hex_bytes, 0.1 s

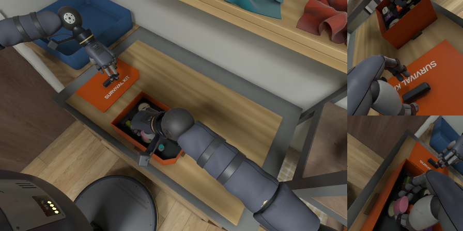R -70 539 203, 0 100 0, -82 0 57, 28, tips 15 26 124, 24 68 126, 6 69 126, -10 41 60, -22 40 54. L -252 574 478, 0 100 -1, -83 0 56, 51, tips 15 -13 125, 24 -80 125, 6 -80 125, -10 -40 66, -22 -39 59. Base. Camera 642, 4 89 46, 100 -4 0

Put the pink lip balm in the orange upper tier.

8057FE81C8027FB849DDD8008008008008008008008008008008008008008008008007FA8487F87EE800B368007CF800805837800800832800800800800800800800800800800
